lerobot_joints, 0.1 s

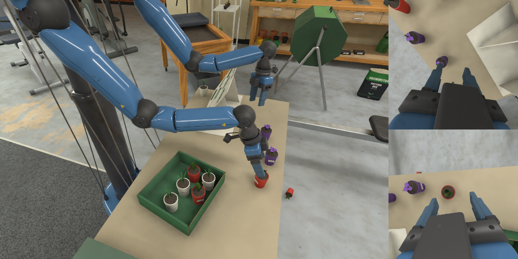R joints -14 28 70 -2 -75 7, 673 -74 949, 38 6 -92, 12 -99 -1, 78. L joints 9 30 79 11 -111 -138, 601 253 1005, 0 -18 -98, -73 67 -12, 51. Torso joints 781. Base. Camera 646 -645 1573, -28 70 -65, 93 35 -3
{"right_j1.pos": -14.3, "right_j2.pos": 28.1, "right_j3.pos": 69.8, "right_j4.pos": -2.4, "right_j5.pos": -75.3, "right_j6.pos": 7.4, "right_grip.pos": 83, "left_j1.pos": 8.6, "left_j2.pos": 30.5, "left_j3.pos": 78.6, "left_j4.pos": 11.1, "left_j5.pos": -110.6, "left_j6.pos": -137.6, "left_grip.pos": 54, "t1.pos": 781.2, "forward.pos": 0.0, "left.pos": 0.0, "turn_left.pos": 0.0}

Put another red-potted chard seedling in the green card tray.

{"right_j1.pos": -16.9, "right_j2.pos": 33.7, "right_j3.pos": 61.2, "right_j4.pos": -5.4, "right_j5.pos": -73.8, "right_j6.pos": 15.4, "right_grip.pos": 83, "left_j1.pos": 8.5, "left_j2.pos": 30.4, "left_j3.pos": 78.9, "left_j4.pos": 11.1, "left_j5.pos": -110.7, "left_j6.pos": -137.5, "left_grip.pos": 54, "t1.pos": 781.1, "forward.pos": 0.1, "left.pos": 0.1, "turn_left.pos": 0.0}
